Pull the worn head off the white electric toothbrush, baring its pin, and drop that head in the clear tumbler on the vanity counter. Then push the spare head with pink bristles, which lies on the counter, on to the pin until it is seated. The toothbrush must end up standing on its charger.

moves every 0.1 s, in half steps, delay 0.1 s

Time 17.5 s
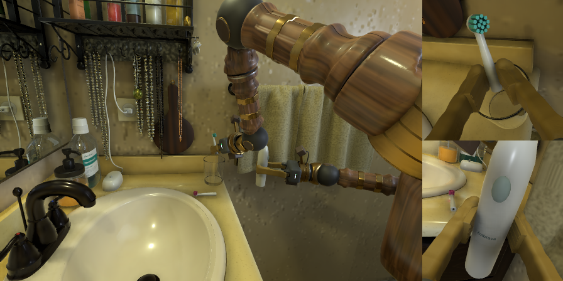C516 R542573422402499519519500598025e661564370 L506564437454542578586500551009e515475356

L501512496
L501524496
L501530496500498500500
L499526496500498500521
L501516496
L499506496500500500500
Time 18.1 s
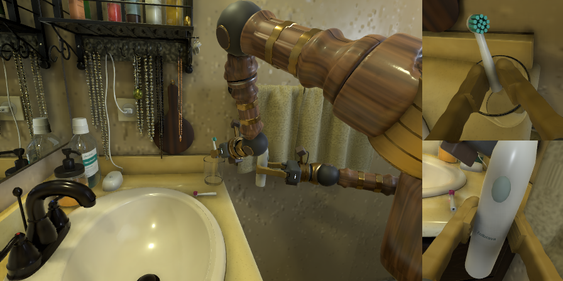C516 R542573422402499519519500598025e661564370 L506567437453542578586500552009e515478358

hold
hold
hold
hold
L501498496
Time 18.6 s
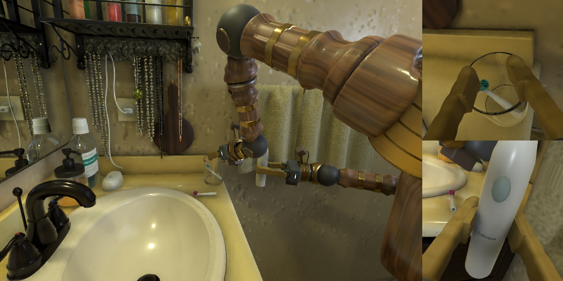C516 R542573422402499519519500598025e661564370 L506569437453542578586500552030e515479358

hold
L500498494
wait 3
L496490482499496496500
L494482468495492491500
L488474449492484484500e486478477
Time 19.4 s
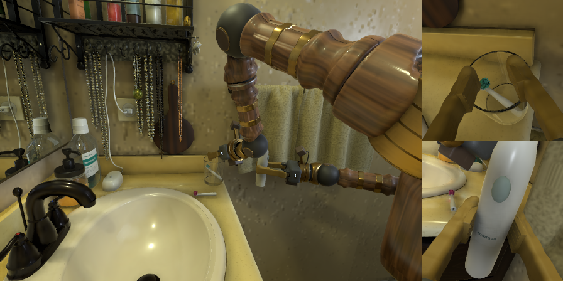C516 R542573422402499519519500598025e661564370 L506569436453543577585499553030e515478358

L486470439491480478500
L484478440487474473500
L486488446484470470500
L490502457483468468500
L493512466483468468500
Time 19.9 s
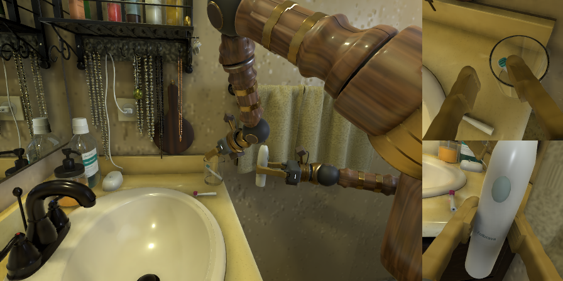C516 R542573422402499519519500598025e661564370 L504565426451556567576491564030e510470349

L494520470482468466500
L496520474482466466500
L498520473482466466500
L498520473482466466500
L498520473484468465500e502520518
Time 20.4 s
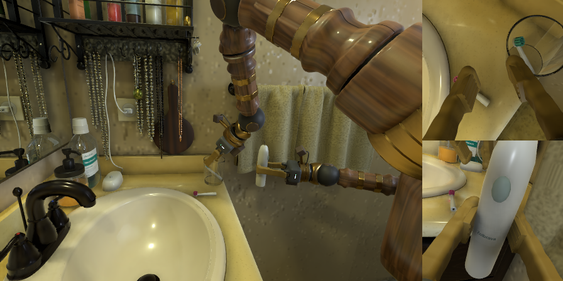C516 R542573422402499519519500598025e661564370 L503569420454576545553484583030e512467347

L498520473484468465500e492526515
L500520473482468466500e485534513
L500520473482468466500
L500520473482468466500
L500522473482468466500
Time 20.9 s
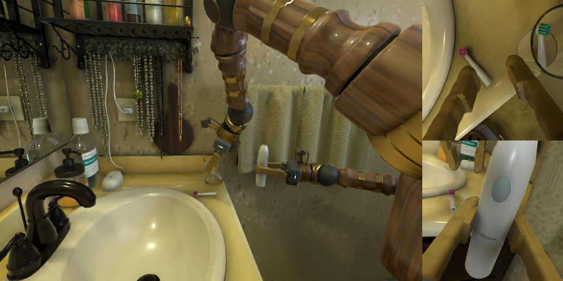C516 R542573422402499519519500598025e661564370 L502573416466591526529484594030e509468346

L500524475482466466500
L501526479484466465500
L503530484485468467500
L502532487486470469500
L503530491487474473500
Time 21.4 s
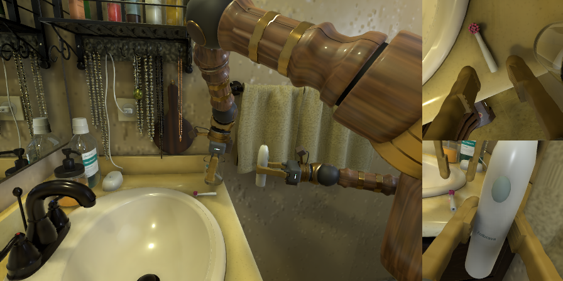C516 R542573422402499519519500598025e661564370 L502579413486599508503492600030e502477344

L504524492489478478500
L503518495492484484500
L502512493494488489500
hold
hold
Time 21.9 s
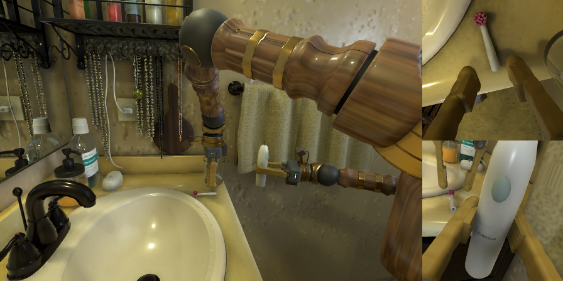C516 R542573422402499519519500598025e661564370 L503584412499600500488499599030e499485345

hold
L501496496500500500500
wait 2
L499512496500500500497
L499528496500500500495
L499542496
L499548496
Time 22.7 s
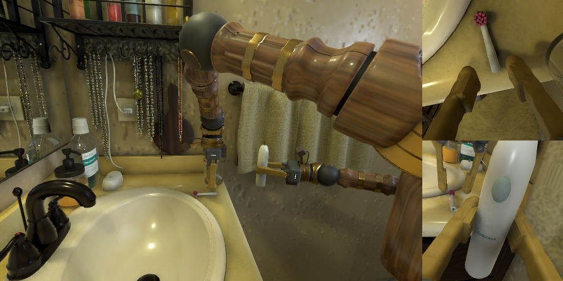C516 R542573422402499519519500598025e661564370 L503586412500600500488500599030e499486346

L499544496
L500538494
L500526494
L501514496
hold
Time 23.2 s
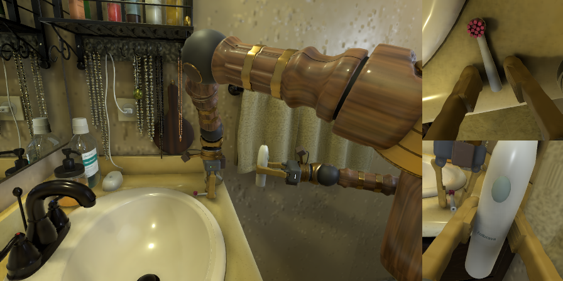C516 R542573422402499519519500598025e661564370 L503595412500600500488500599025e499492349

L500506494500500500490
L500506494500500500490
L500506494500500500490
L499504496500500500492
L499504496500500500492
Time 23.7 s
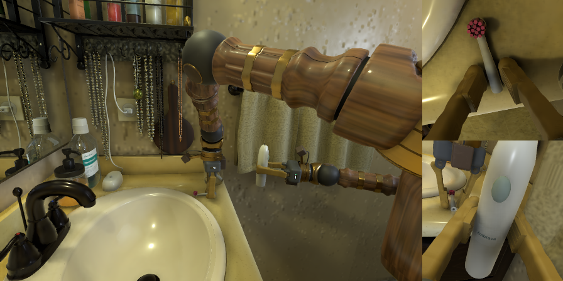C516 R542573422402499519519500598025e661564370 L503595412500600500488500599016e499492349

L499504496500500500494
L499504496500500500495
L499504496500500500495
hold
hold
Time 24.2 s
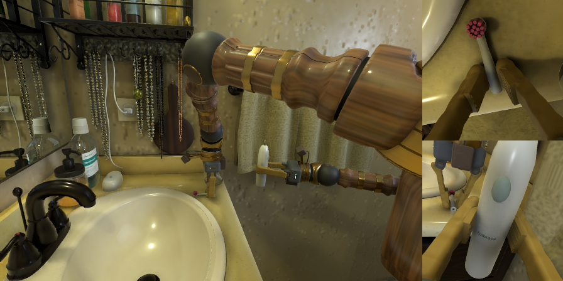C516 R542573422402499519519500598025e661564370 L503595412501600500488500599010e499492349

hold
L499504496
hold
hold
L499486496
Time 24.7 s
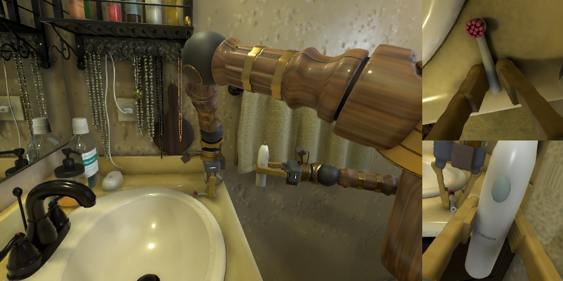C516 R542573422402499519519500598025e661564370 L503595412501600500488500599010e499492349

L499466496501500502500
L501440497502500506500
L505422496504504511500
L515420499507510521500e535448516
L521424501511516532500
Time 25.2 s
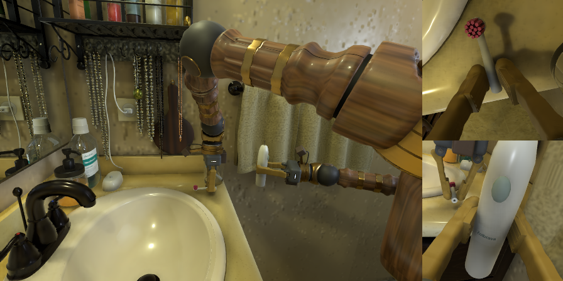C516 R542573422402499519519500598025e661564370 L503590412499600501488499599010e499487347

L526430502515518539500
L528430503516520543500
L528432503516520543500
L529432505516520543500
L529432505516520543500
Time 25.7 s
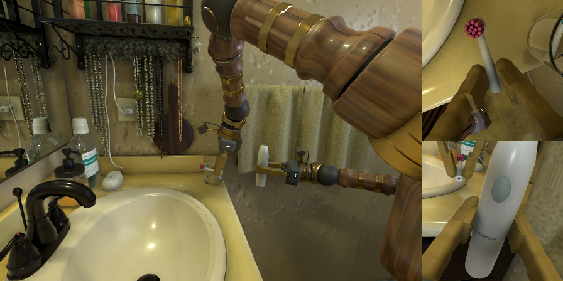C516 R542573422402499519519500598025e661564370 L508574414474596512503488599009e509470347

L529432505516520543500
L531434505516520543500
L531436505516520543500
L533440506516520543500
L535446505516522543500
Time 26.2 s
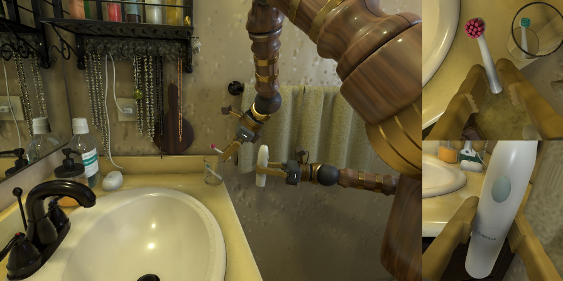C516 R542573422402499519519500598025e661564370 L514560415450582528522480596009e527456349

L535454505516522543500
L537460505516522543500
L537462505516520543500
L538464507516520543500
L538464507516520543500
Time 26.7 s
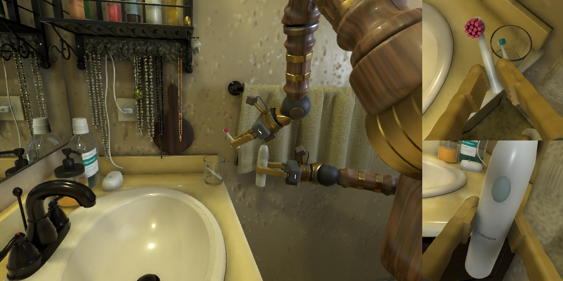C516 R542573422402499519519500598025e661564370 L521551417433559546543480588009e544452352

L540466506516520543500
L542466505516520543500
L542464505518520542500
L542464505518522542500
L542466505516522543500e552548538
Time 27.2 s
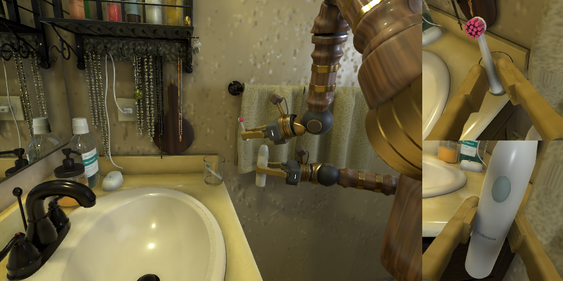C516 R542573422402499519519500598025e661564370 L529544419427534560559485580009e561454357

L544474505516520541500e530552541
L548486505514516535500e512558544
L552502506511512526500e503564547
L554514505508510518500e496566546
L547518503506506513500e492560540
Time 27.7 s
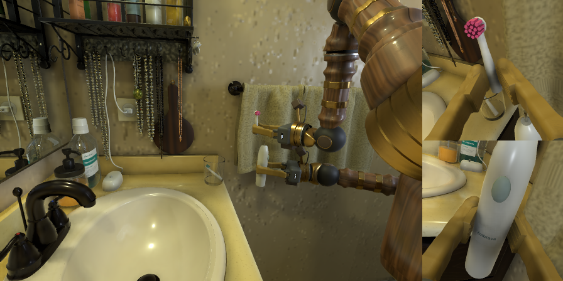C516 R542573422402499519519500598025e661564370 L539539421431505573572497569009e569462363

L532516502e489550531
L519508500e490534522
L508502498501502502500e492522515
Le493518511
hold
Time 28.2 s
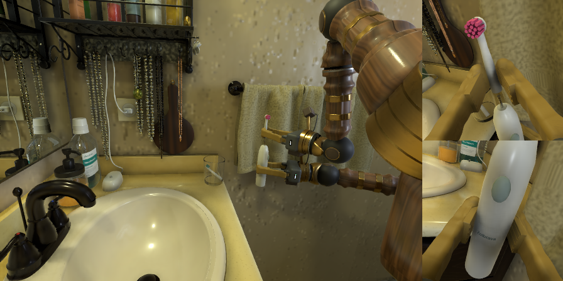C516 R542573422402499519519500598025e661564370 L545542422433499574574499567009e568468367

hold
hold
L503502495
L504508492
L504510492
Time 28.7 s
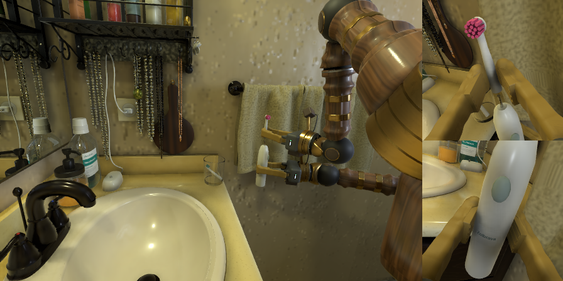C516 R542573422402499519519500598025e661564370 L545542422434499575575499566009e568468367

L503512495
L501516497
L501520497
L501526496
L501530496
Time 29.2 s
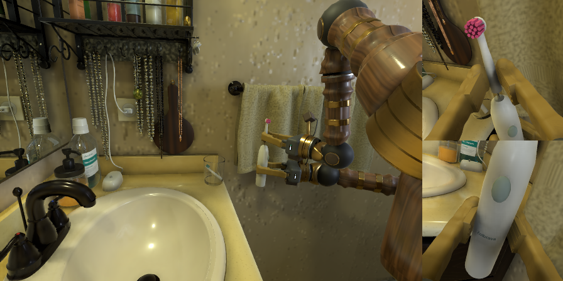C516 R542573422402499519519500598025e661564370 L546545422434498575575499566009e569471369

R501490496500500500500 L501536496
L501538496
L501538496
L500538494
L500530494
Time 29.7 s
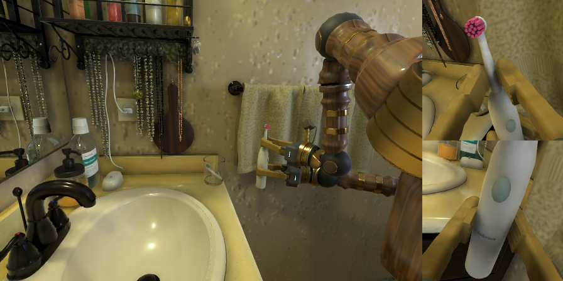C516 R542575422402500519519501598025e661564370 L546550422434496575575499566010e570477372

L500524494
L502508493
L502492493494500496500
L502480493
L502476493
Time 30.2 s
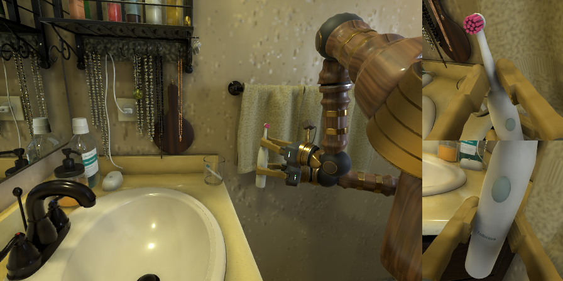C516 R542573422402499519519501598025e661564370 L546549422433496575575499567009e570477372

L503482495
hold
hold
hold
R505512496501502496539
hold
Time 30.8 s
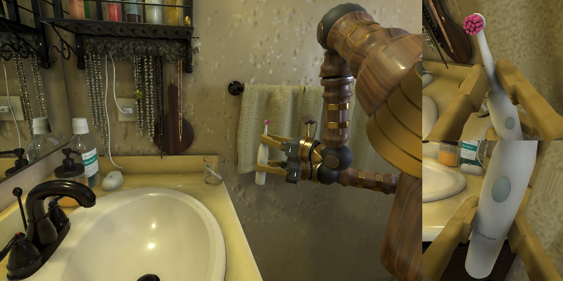C516 R542571422402497519519501598025e661564370 L546547422433498575575500567009e569473370

hold
R506506498
hold
hold
L497496497
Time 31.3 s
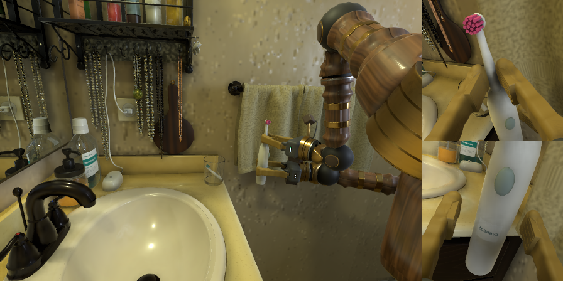C516 R542572422402499519519500598064e661564370 L546547422434499575575499566009e569473370

L487492498
L471486501
L449478504
L428470507500498500500
L408462501500492500500
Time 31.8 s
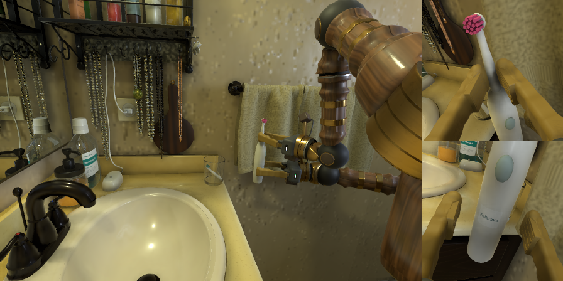C516 R542573422402499519519500598064e661564370 L542545422434499575575499566009e567471369

L390456492500486500500
L379452477500476500500
L372450464502468499500
L369458461501466497500
L365468466501470497500
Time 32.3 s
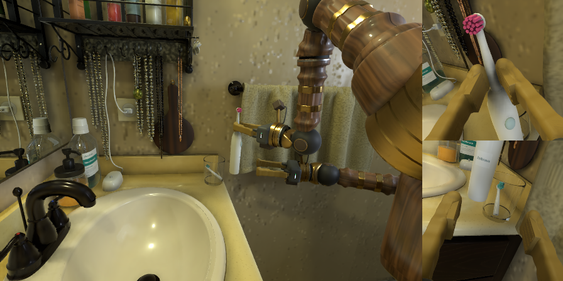C516 R542573422402499519519500598064e661564370 L520537421426499567567499574009e555463364

L361482480500476500500
L360494491500480500500
L360502502500484500500
L358504504500488500500
L357506507500490500500
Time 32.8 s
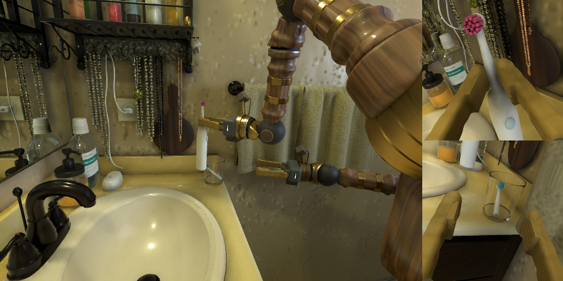C516 R542573422402499520520500598064e661564370 L494533418416499554554499584009e541461360

L357506507500490500500
L357506507500488500500
L359506506500488500500
L359506506500488500500
L360506508500490500500
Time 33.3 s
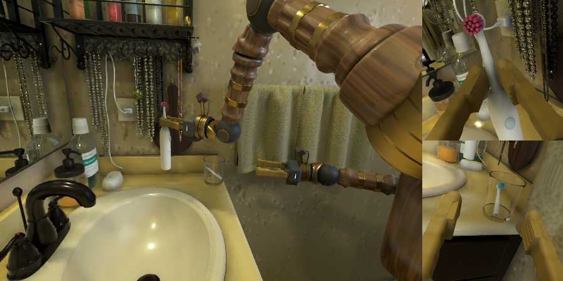C516 R542573422402499520520500598064e661564370 L461535420411499545545498589009e527468359

L360506508500490500500
L360506508500490500500
L370508507500490500500
L384512504500492500500
L408520501
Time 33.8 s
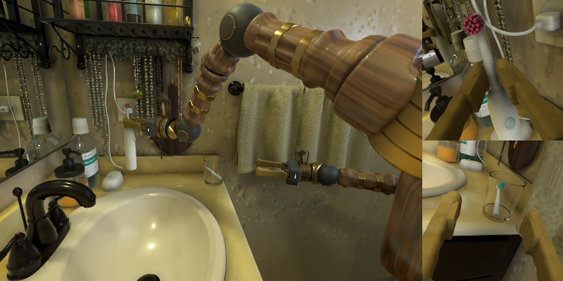C516 R542573422402499520520500598064e661564370 L432537422407499538538498593009e515480359

L430526498
L453524499
L472518499500500500500
L489508497
hold
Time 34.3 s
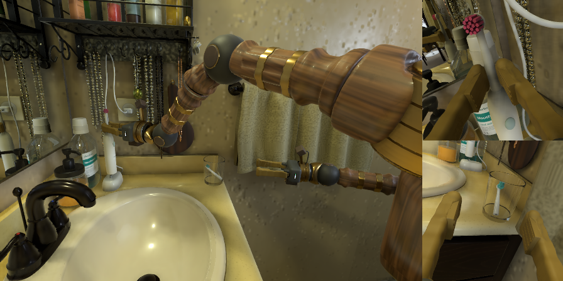C516 R542573422402499520520500598064e661564370 L416542423407500536536498593009e509492359

hold
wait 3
L503496495
L503496497
hold
hold
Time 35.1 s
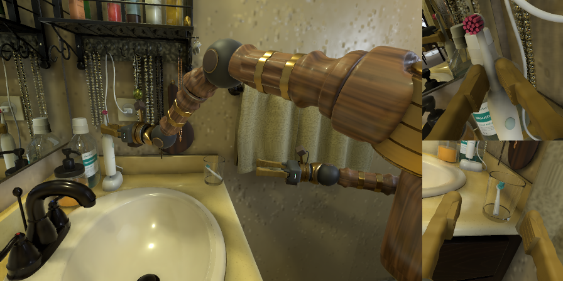C516 R542573422402499520520500598064e661564370 L416543424407500536536498593009e509493359

hold
L500496494
L496498495
L496500495
L500502494
L502504493
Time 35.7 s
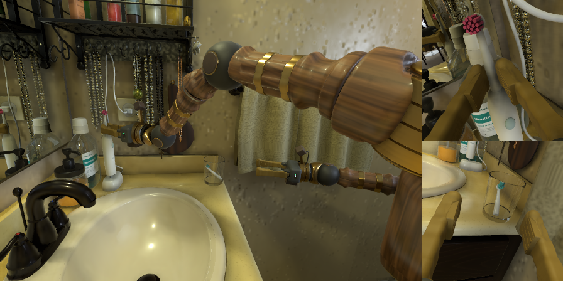C516 R542573422402499519519500598064e661564370 L415543424407500536536498593009e508494359

L504506492
L502508493
L501510491
L503508491
L504506492
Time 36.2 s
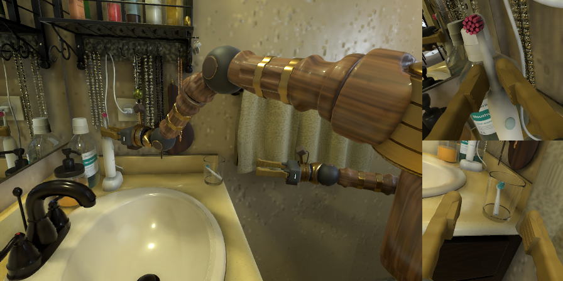C516 R542573422402499520520500598064e661564370 L415546424407500536536498593009e508496359

L504502492
hold
hold
L502498493500500500528
hold
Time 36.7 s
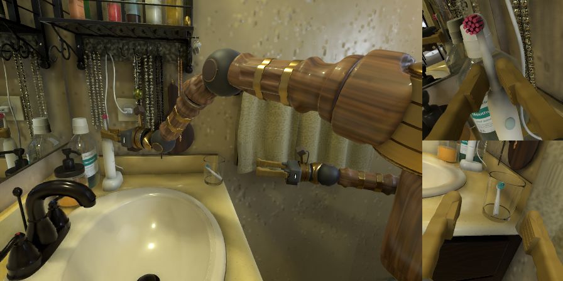C516 R542573422402499520520500598064e661564370 L415547424407499536536498593009e508497359

hold
hold
L506496492
L513496489
L527494485500500500506
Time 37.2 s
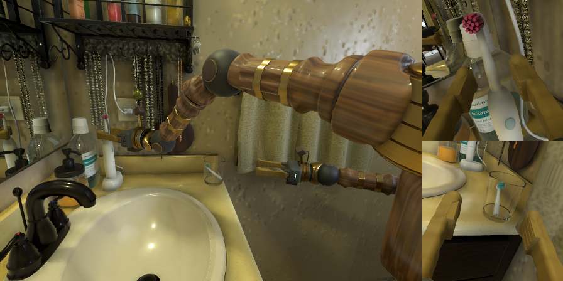C516 R542573422402499520520500598064e661564370 L415547424407500536536498593038e508498359

L542492480
L555490476500500500511
L570490471
L579488466500500500504
L579488466
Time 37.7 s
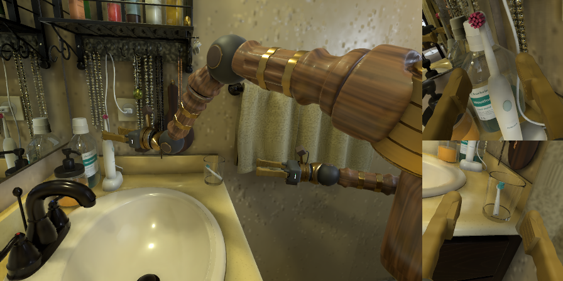C516 R542573422402499519519500598064e661564370 L423546421407500536536498593049e511490360

L572488468
L555492476
L540494481
L525494487
L512496492501500502503
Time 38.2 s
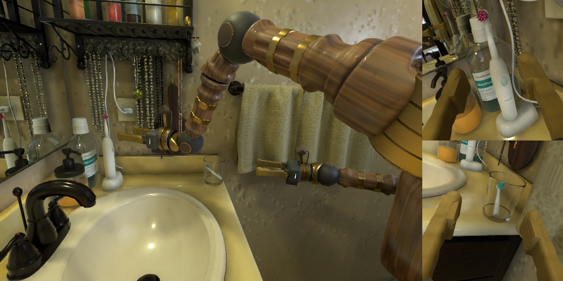C516 R542573422402499519519500598064e661564370 L437545416407500536536498593053e516481360

L504496494501500502503
hold
hold
L501498496
hold
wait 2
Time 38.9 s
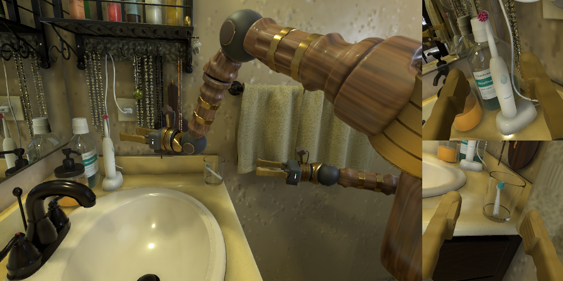C516 R542573422402499519519500598064e661564370 L439545415407499536536498593056e517480360

hold
L500498494
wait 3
L501496496
hold
hold
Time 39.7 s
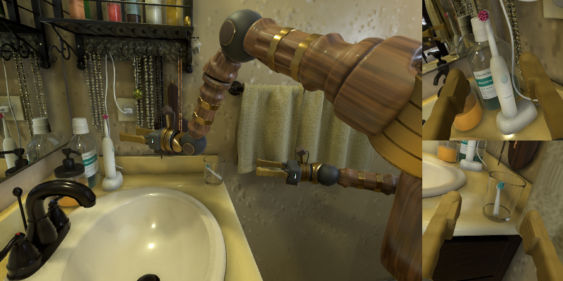C516 R542573422402499520520500598064e661564370 L438545415407500536536498593056e516480360

hold
hold
hold
hold
hold
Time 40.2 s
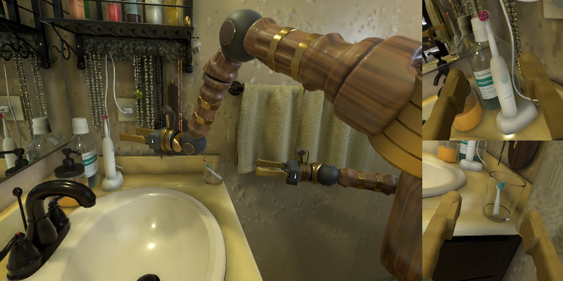C516 R542573422402499520520500598064e661564370 L438545415407500536536498593056e516480360

done
